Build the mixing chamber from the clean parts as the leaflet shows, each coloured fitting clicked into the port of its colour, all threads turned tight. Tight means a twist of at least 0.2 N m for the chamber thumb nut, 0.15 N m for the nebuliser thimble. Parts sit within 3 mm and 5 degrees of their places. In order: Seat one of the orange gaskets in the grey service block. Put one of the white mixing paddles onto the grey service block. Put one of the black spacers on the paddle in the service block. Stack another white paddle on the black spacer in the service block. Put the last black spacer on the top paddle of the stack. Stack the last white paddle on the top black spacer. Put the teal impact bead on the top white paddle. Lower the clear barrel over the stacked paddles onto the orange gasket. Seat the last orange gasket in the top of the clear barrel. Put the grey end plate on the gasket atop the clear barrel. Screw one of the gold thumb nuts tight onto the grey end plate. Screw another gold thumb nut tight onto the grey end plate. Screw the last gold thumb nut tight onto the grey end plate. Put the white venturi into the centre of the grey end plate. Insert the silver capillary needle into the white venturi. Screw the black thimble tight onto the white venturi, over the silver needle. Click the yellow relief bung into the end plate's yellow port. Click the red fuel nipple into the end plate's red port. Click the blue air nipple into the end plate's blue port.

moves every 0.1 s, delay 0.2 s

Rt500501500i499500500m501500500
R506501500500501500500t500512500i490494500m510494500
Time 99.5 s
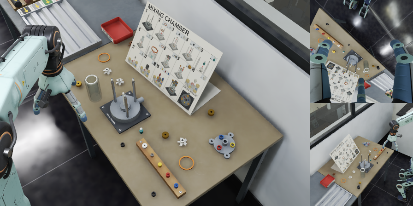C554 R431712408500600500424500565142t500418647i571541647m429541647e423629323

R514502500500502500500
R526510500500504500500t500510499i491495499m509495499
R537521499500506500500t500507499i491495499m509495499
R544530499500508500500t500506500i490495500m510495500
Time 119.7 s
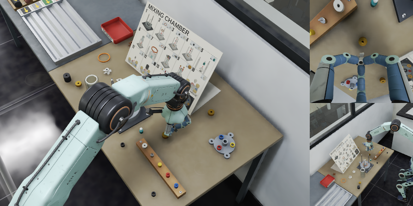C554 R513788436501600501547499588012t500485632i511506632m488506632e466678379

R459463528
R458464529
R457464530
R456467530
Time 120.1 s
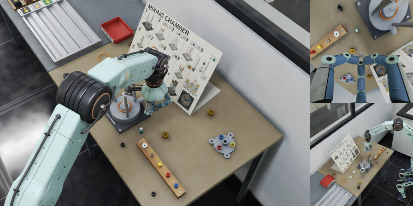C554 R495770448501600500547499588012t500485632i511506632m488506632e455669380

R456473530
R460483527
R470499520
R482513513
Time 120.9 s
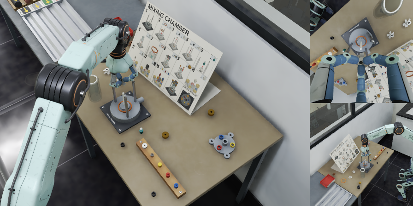C554 R466760467500600500547500588012t500485632i511506632m488506632e442670388

R501509500
Ri498498499
hold
hold
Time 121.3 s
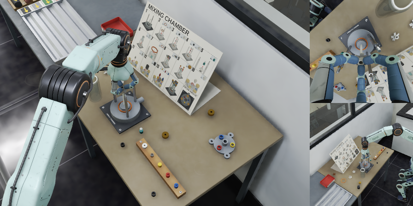C554 R467769467500600500547500588012t500485632i511506632m488506632e442673390

R500507501
R500515501
R500516501
R500513500
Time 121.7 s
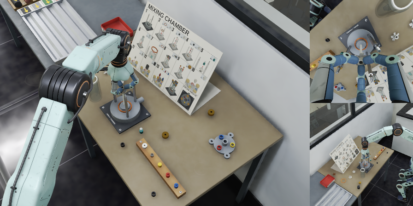C554 R467770467500600500547500588012t500485632i512506633m489506632e442674390

R501513500
R501517500
R500527500
R500535500
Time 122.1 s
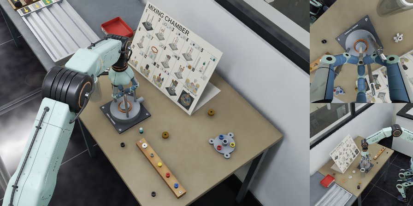C554 R467776467500600500547500588012t500484632i512506633m489506632e443677392

R500533501
R500525501
R500517500
R500510500
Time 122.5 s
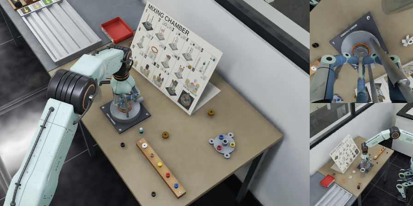C554 R467790467500600500547500588012t500484632i512506633m489506632e444684395

R500504500
hold
hold
Rt500501499i498500499m501499499
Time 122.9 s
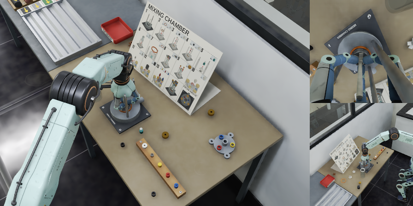C554 R467794467500600501547499588012t500484632i512506632m488506632e445686396

Rt500500501i499500500m501500500
Rt500498500i502501500m498501500
Rt500496500i504502500m496502500
Rt500495500i505503500m496502500
Rt500497500i505503500m496503500
R500500500t500499500m497502500
hold
R500495500
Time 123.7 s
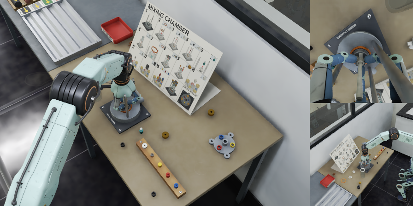C554 R467795467500600500547500588022t500479632i516508632m484508632e445686396

R500486500
R500474500i500501500
R500462500
R500451500499500500500
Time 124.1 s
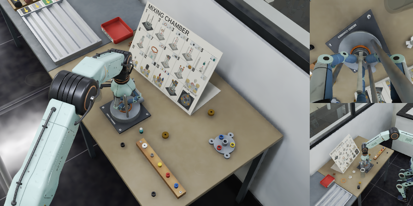C554 R467792468500600500547500588025t500479632i518509632m483510632e444685395

R500448500
R500447500500499500500
R500450498500497500500
R499461488499495500500t500499500i501501500m498501500
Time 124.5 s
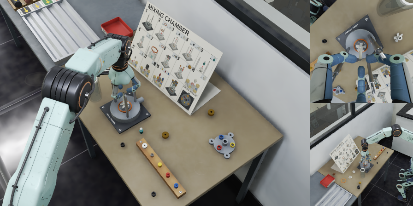C554 R467772467500600500547500588025t500479632i518510632m483510632e443675391

R499475473499493500500
R499495459500489500500
R498513449500485501500
R497528448499484501500
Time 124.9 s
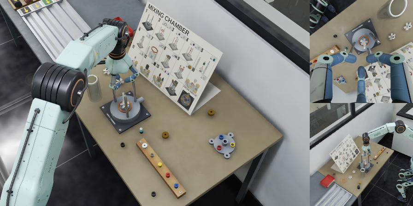C554 R466755462501600500540500592027t500479632i518511632m481510632e441664383

R498538452499483500500
R498545459499482500500
R498551465499482500500
R499554473500483500500
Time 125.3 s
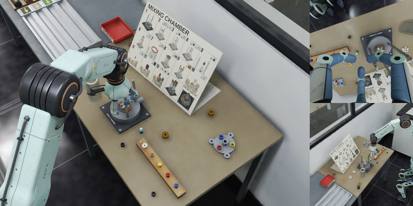C554 R466766440500600500517500599028t500478632i519511632m481511632e441653373

R499555482500485500500
R499549489500488500500
R500537495500491500500
R500522497500495500500
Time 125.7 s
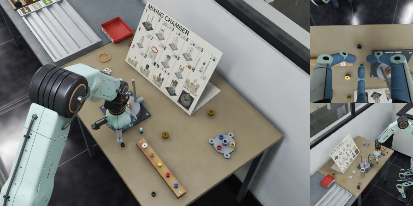C554 R465789428500600500491500600028t500478632i519511632m481511632e445659377

R500510499
hold
hold
R500507500
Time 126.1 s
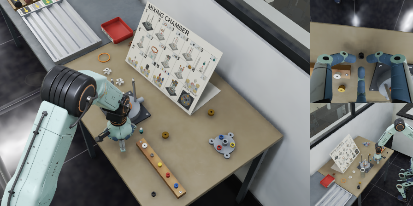C554 R465800426500600500482500598028t500478632i519511632m481511632e448665381

R500515500
R500516500
R500513500t500505500i496498500m504498500
R500508500
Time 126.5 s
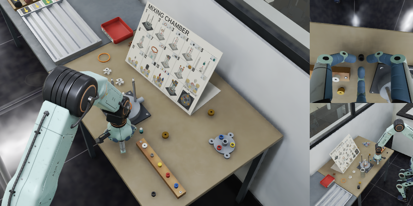C554 R465804426500600500483500598028t500478632i519511632m481511632e448667383

R501503500t500505500i496498500m504498500
R501501500t500504500i496498500m504498500
Rt500503500i496498500m504498500
Rt500503500i496497500m504498500
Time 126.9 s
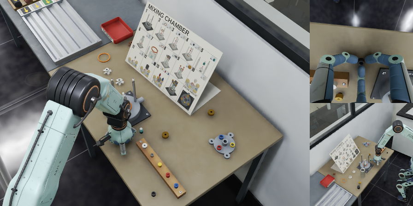C554 R465808426500600500483500598019t500483632i515509632m484509632e449670384

Rt500504500i496497500m504498500
Rt500500499i499499499m502499499
Rt500501498i497498497m503498497
R500499500
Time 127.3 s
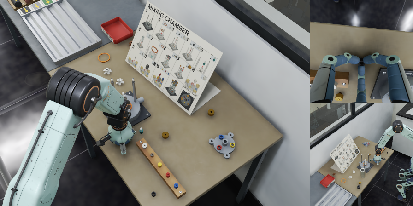C554 R465808426500600500483500598012t500486633i512507633m487507633e449670384

R499492500500501500500
R499483500500502500500i497499498
R500470502500505500500
R500459504500508500500
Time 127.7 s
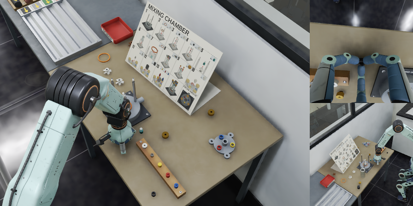C554 R465805426500600500484500599012t500486632i512506632m488507632e449669384

R500449508500512500500
R500442513500515500500
R500440520499517500500
R501444527499517500500
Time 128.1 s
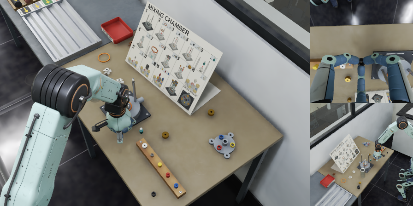C554 R465786429500600500498500600012t500486632i512507632m487507632e445659377

R502450536500517500500
R502457544500517500500
R502468552500517500500
R502481556500515500500
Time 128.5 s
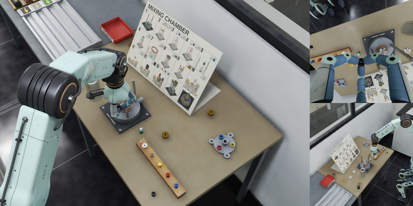C554 R465762442500600500524500597012t500486632i512507632m487507632e441652372

R502499549500512500500
R501513539500509500500
R501525522500505500500
R501531507501502500500
